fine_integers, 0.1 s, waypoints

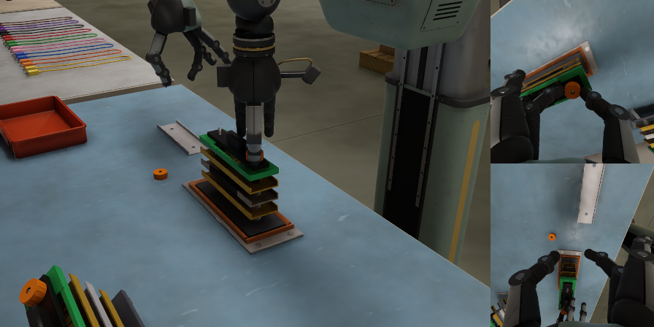R 426 -154 183, 1 1 -100, -99 -17 -1, 38, tips 0 -29 145, 23 96 135, 0 27 146, -23 102 129. L 427 128 140, 0 0 -100, 52 85 1, 20, tips 0 20 145, 23 -78 145, 0 -18 146, -23 -78 145. Base. Camera 813 776 488, -44 -78 -45, -87 50 -1
42600,-15415,18313,-23921,20180,46,3810,0,-2884,14475,2303,9582,13497,0,2696,14627,-2303,10250,12891,42747,12811,13956,8540,30222,86,2033,0,2039,14463,2303,-7798,14522,0,-1764,14649,-2303,-7811,14515,0,0,0

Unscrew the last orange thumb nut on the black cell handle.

42604,-15325,18250,-24024,20071,54,3963,0,-2993,14461,2303,9974,13141,0,2788,14617,-2303,10139,13046,42706,12817,13981,8536,30222,112,2256,0,2127,14461,2303,-7846,14477,0,-1864,14649,-2303,-7860,14514,45,36,-5
